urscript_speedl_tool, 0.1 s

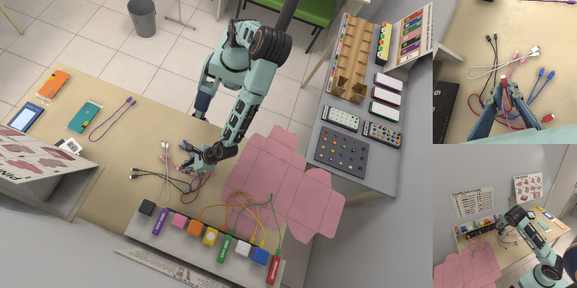R -31 1027 304, -50 87 1, 2 0 100, 15. Base. Camera 1105, 9 92 38, 100 -10 0

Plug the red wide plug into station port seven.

speedl(in_tool([-0.040, -0.098, -0.053, 0.70, -0.07, -1.13]), a=5)
rq_move(255)
set_base([0.000, 0.000, 0.00])
